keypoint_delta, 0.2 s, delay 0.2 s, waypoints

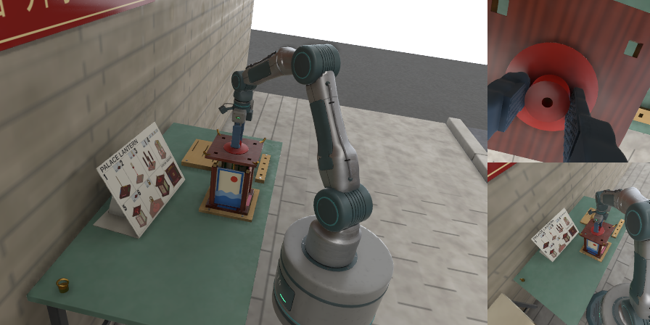R 52 695 1324, 0 100 -1, 18 1 98, 39. Base. Camera 985, 6 51 86, 99 -11 0

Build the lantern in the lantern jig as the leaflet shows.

R500507499501500512497499493 B500500500
